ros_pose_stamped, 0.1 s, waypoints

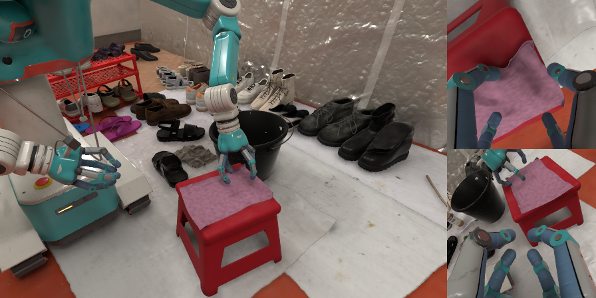R 394 78 337, 26 81 -52, 13 -57 -81, 25, tips 0 -19 123, 19 0 123, 0 19 124, -19 0 123. L 513 375 244, 34 0 -94, 0 100 1, 82, tips 0 48 123, 42 0 123, 0 -47 123, -48 0 123. Camera 942 -55 740, -63 54 -56, 66 75 -2
right_pose: {position: {x: 0.3944, y: 0.0777, z: 0.3374}, orientation: {x: -0.873, y: 0.005, z: -0.145, w: 0.466}}
right_gripper: {position: 0.0248}
right_thumb: {thumb_x: 0.0000, thumb_y: -0.0187, thumb_z: 0.1232}
right_index: {index_x: 0.0191, index_y: 0.0000, index_z: 0.1233}
right_middle: {middle_x: 0.0000, middle_y: 0.0194, middle_z: 0.1236}
right_ring: {ring_x: -0.0190, ring_y: 0.0000, ring_z: 0.1232}
left_pose: {position: {x: 0.5126, y: 0.3750, z: 0.2440}, orientation: {x: 0.003, y: 0.985, z: 0.003, w: 0.174}}
left_gripper: {position: 0.0816}
left_thumb: {thumb_x: 0.0000, thumb_y: 0.0479, thumb_z: 0.1231}
left_index: {index_x: 0.0415, index_y: 0.0000, index_z: 0.1227}
left_middle: {middle_x: 0.0000, middle_y: -0.0471, middle_z: 0.1230}
left_ring: {ring_x: -0.0482, ring_y: 0.0000, ring_z: 0.1227}

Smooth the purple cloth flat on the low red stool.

right_pose: {position: {x: 0.3943, y: 0.0787, z: 0.3382}, orientation: {x: -0.873, y: 0.005, z: -0.145, w: 0.466}}
right_gripper: {position: 0.0244}
right_thumb: {thumb_x: 0.0000, thumb_y: -0.0198, thumb_z: 0.1231}
right_index: {index_x: 0.0190, index_y: 0.0000, index_z: 0.1234}
right_middle: {middle_x: 0.0000, middle_y: 0.0197, middle_z: 0.1237}
right_ring: {ring_x: -0.0192, ring_y: 0.0000, ring_z: 0.1231}
left_pose: {position: {x: 0.5113, y: 0.3773, z: 0.2539}, orientation: {x: 0.003, y: 0.985, z: 0.003, w: 0.174}}
left_gripper: {position: 0.0810}
left_index: {index_x: 0.0542, index_y: 0.0000, index_z: 0.1230}
left_middle: {middle_x: 0.0000, middle_y: -0.0475, middle_z: 0.1230}
left_ring: {ring_x: -0.0486, ring_y: 0.0000, ring_z: 0.1230}
